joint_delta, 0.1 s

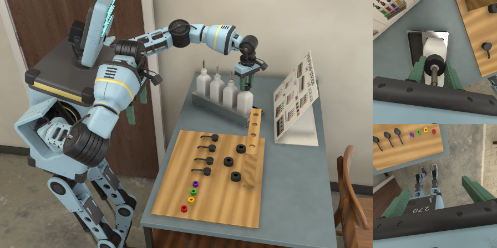R joints 132 41 -68 113 127 -115 85, 318 -181 433, 0 0 -100, 0 -100 0, 110. L joints 122 36 -121 49 -66 83 147, 618 407 196, 0 0 -100, -66 -75 0, 39. Torso joints 482. Base. Camera 741 -1183 1172, -20 77 -60, 97 23 -4

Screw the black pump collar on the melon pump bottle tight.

R500499500500500500500500 L489505528497479511236492 B500500500
